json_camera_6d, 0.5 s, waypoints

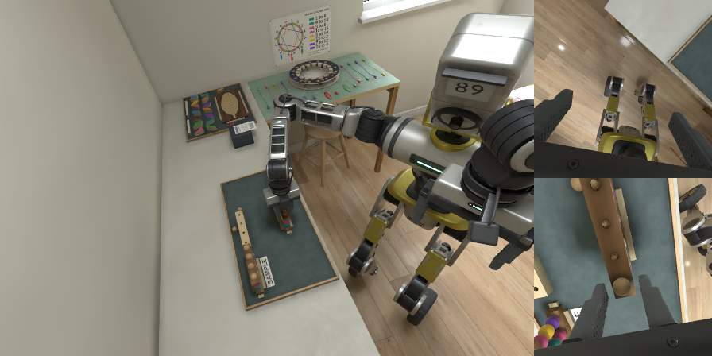R 63 117 940, 15 68 72, 95 -29 8, 36. L 308 97 435, 15 68 72, -67 -47 58, 110. Base. Camera 891, -15 -68 -72
{"right": {"position": [0.063, 0.117, 0.940], "rotation": [-0.259, -0.675, 0.691, 0.955, -0.287, 0.078], "gripper": 0.036}, "left": {"position": [0.308, 0.097, 0.435], "rotation": [-0.732, 0.564, -0.382, -0.665, -0.471, 0.580], "gripper": 0.110}, "base": [0.000, 0.000, 0.000]}

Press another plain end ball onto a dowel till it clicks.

{"right": {"position": [0.032, 0.091, 0.933], "rotation": [-0.260, -0.676, 0.689, 0.954, -0.290, 0.075], "gripper": 0.036}, "left": {"position": [0.308, 0.097, 0.435], "rotation": [-0.732, 0.564, -0.382, -0.665, -0.471, 0.579], "gripper": 0.110}, "base": [0.000, 0.000, 0.000]}
